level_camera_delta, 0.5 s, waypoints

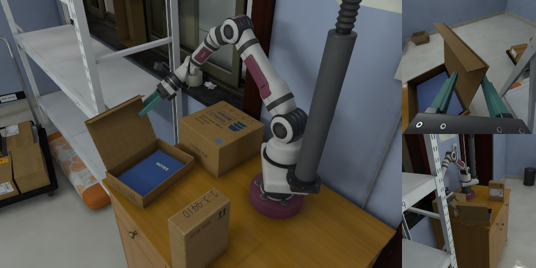R -215 591 955, -75 56 -35, -29 21 94, 50. Camera 768, 0 59 81, 100 0 0

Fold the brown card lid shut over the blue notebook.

R538502476534478513500
